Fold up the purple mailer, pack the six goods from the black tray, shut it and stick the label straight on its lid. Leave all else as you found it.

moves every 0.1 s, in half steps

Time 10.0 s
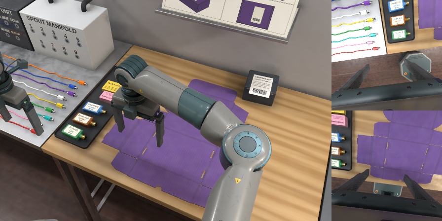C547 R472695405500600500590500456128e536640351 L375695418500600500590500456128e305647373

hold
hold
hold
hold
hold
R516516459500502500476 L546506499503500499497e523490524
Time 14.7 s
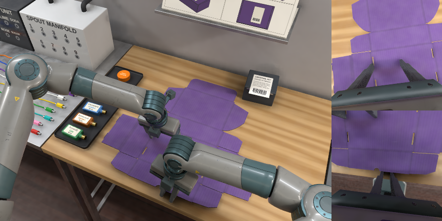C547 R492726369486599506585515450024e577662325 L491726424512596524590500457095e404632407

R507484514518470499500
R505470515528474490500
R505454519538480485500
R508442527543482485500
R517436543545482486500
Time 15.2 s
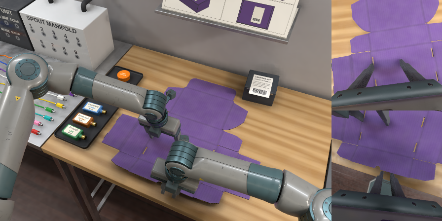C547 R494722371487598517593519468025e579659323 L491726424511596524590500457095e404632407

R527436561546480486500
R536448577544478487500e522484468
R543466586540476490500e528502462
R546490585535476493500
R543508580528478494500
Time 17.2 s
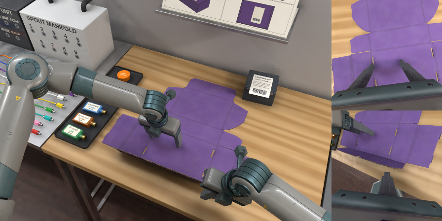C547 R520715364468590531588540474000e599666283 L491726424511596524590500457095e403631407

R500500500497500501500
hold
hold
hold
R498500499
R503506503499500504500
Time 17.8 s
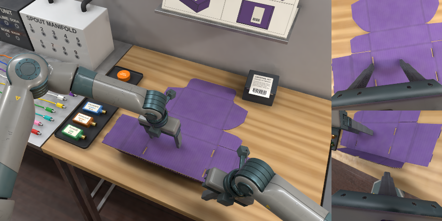C547 R521715364468590530588540474000e599666282 L491726424511596524590500457095e404631407

R523530513493504519500
R544552531488508536500
R561552552485510542500
R564532571488510536500
R545498591e488512551
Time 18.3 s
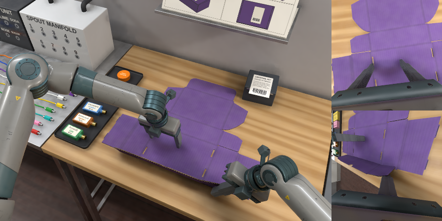C547 R530722372450583525576556466000e600674279 L491726424511596524590500457095e404631407

R518476604
R479470606
R445470599
R414484573
R396502544
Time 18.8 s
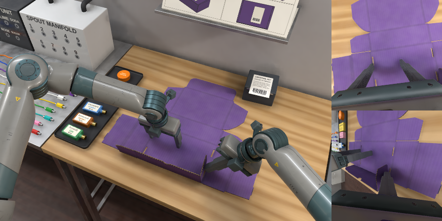C547 R523717390449582524574557465000e595673297 L491726424511596524590500457095e404632407

R394518511e477500551
R408526489
R438522482
R474512490501500503500
R525492508
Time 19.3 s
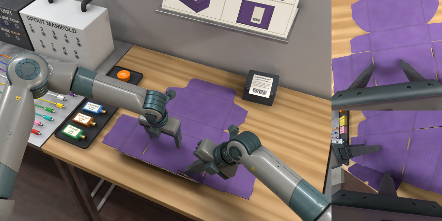C547 R509721389449582525574557465000e592673304 L491726424511596524590500457095e404631407

R569476521
R602474509
R613482492499500497519
R610496499493496486500e507482481 Le506518507
R602506526488494471540
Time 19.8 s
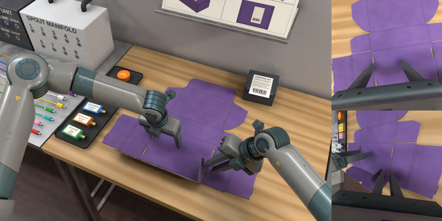C547 R527718390449583524575556465019e595673297 L491726424511596524590500457095e404631407

R589508564482490458522
R577508591480488449524
R573506607479488446500
R569508612479488446512
R560524602481490451500
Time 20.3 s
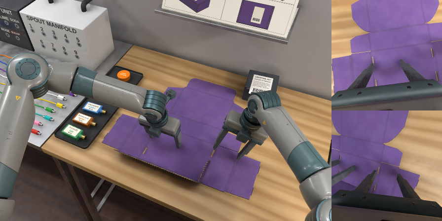C547 R545720409478597507591523467077e582663319 L491726424511596524590500457095e404631407

R547542586486492460500
R530540555492494473500
R516526530496498483500
hold
hold
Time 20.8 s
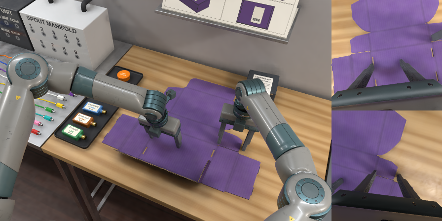C547 R550725418493600501595507469077e570662333 L491726424511596524590500457095e404631407

hold
hold
hold
R497508501502500501500
R494514504
R489514506
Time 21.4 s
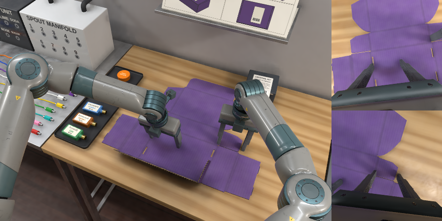C547 R549726418493600502595507469077e570662333 L491726424511596524590500457095e404631407

R484508509503500499500
R484504509515500495500e516498483
R484500507531498493500e541492458
R490496504542498491500e563498430
R491494505546500493500e560502431
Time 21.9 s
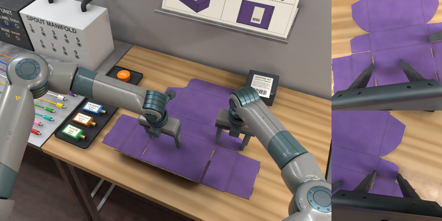C547 R548726419500598518595506469078e574661328 L491726424511596525590500457095e404631407

R492494510535514494500
R490492513520528499500
R490476515510526508500
R483454515505514515500
R468434520502500522500
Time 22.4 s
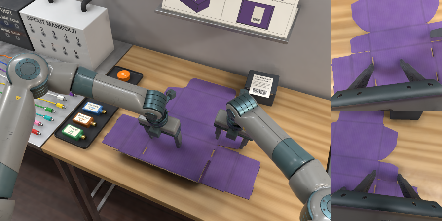C547 R548722420502596529590511458078e579660323 L491726424511596524590500457095e404631407

R450424527498492527500
R426428539495490528500
R403442549497490525500
R393468552498492516500
R393492552
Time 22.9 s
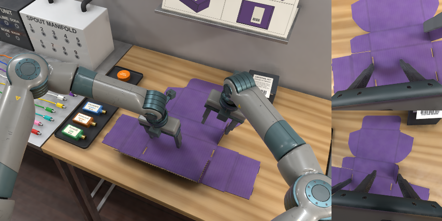C547 R535710427487596526590523462077e572656330 L491726424511596524590500457095e404631407

R404524546
R417550540
R436568530
R454572523
R473554513
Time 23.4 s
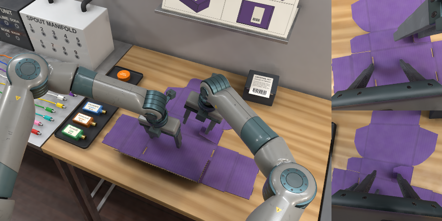C547 R519719435486596526590524463077e562661340 L491726424511596524590500457095e404631407

R490524504
R511476494
R530444484502500501503
R558424469503500497500
R580428452506502491510e554452442
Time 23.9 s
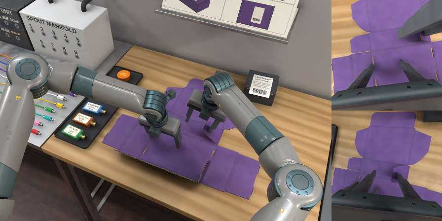C547 R521715433486595527590523463080e564659338 L491726424511596524590500457095e404631407

R584454435515504480500e573460420
R576478423525506469514
R550498414537506461500
R524506413544506460500
R503508434535504471500
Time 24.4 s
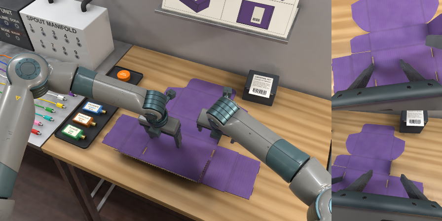C547 R535710417509588547592510462104e580652320 L491726424511596524590500457095e404631407

R496504462521502485500
hold
hold
hold
hold
R488508482515502489506
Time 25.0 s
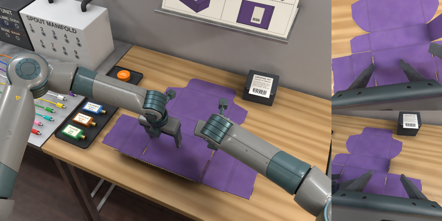C547 R535710414513584553592509462104e583653316 L491726424511596524590500457095e404631407

R477516465531506476511
R465524447546508467500
R460522443553508465505
R459524442552508467500
R461528446549506470500
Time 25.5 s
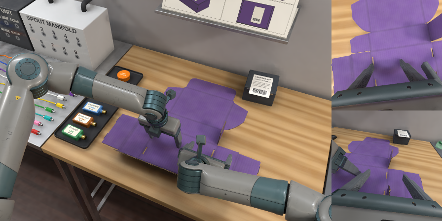C547 R528715403532559574591501459120e583658318 L491726424511596524590500457095e404631407

R470540458535506477500
R480550475520502487500
R496542500508502497500
R509526521497500501500
R517512533491500505500
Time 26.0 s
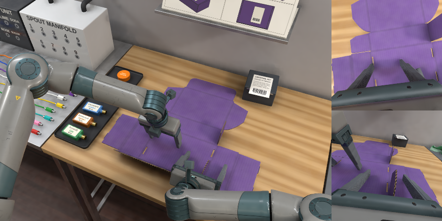C547 R526723401537548579591500458120e579669324 L491726424511596524590500457095e404631407

R517504537484500507500
R518502535484500507500
R518506535484500507500
R513508522484500507500
R506512511484500507500
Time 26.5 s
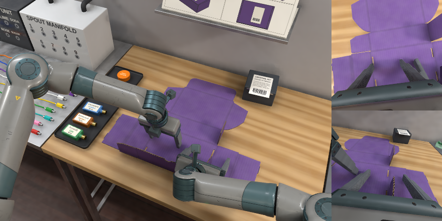C547 R529724407535558574591500458120e580665322 L491726424511596524590500457095e404631407

R499526502
R498538499492500503500 L496524499
R499540497 L491488505496504500500
L487452516492506503492
L469444550485508505500e462500504
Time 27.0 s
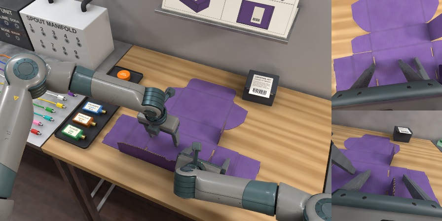C547 R529724407534559573591500458120e580665322 L490723425511597522590500456087e403632408

L457452586478512506493e461520512
L443480611469514507500e468546521
L439502620467514508496
L448524613469512507500
L461544592476512506500
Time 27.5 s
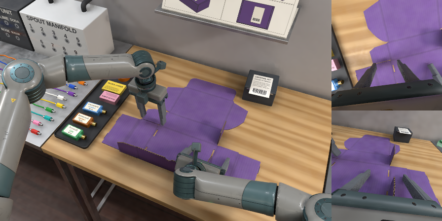C547 R529724408534559573591500458120e580666322 L479720446507600501586494449076e397639411

L478542560485508505500
L490528530
hold
hold
hold
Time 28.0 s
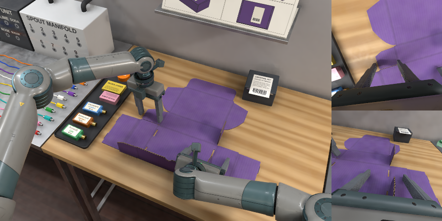C547 R529724407534558574591500458120e580666322 L477725452506600496584493447076e400646413

L502500501
L504504501
L507512503
L512516503
L519514497
L519504495509500495500
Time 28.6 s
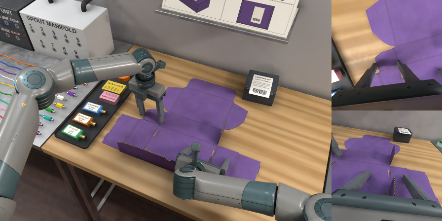C547 R529724407534558574591500458120e580666322 L478726452506600496584493447076e401647413

L515500495520500487500
L512496496531500476500e429470500
L510492496536502469500e413466497
L512490496532494474500
L515492500520478482500
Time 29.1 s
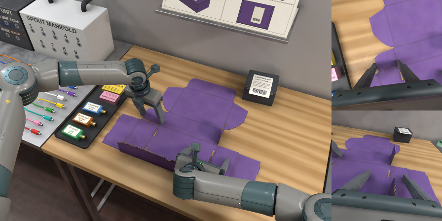C547 R529724408534558574591500458120e580666322 L479726452518597516584494447078e390642412

L519484501507472488500
L520466499494480487500
L529444492486494486500
L543426483478504485500
L565426472476510486500e530498499
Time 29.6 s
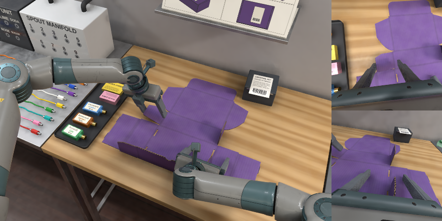C547 R529724408534558573591500457120e580666322 L481718452523596518589487457078e388639411

L589434460477510488500e555498496
L603456453482508491500e575500496
L612482448e583504492
L604510451e584506490
L591538457
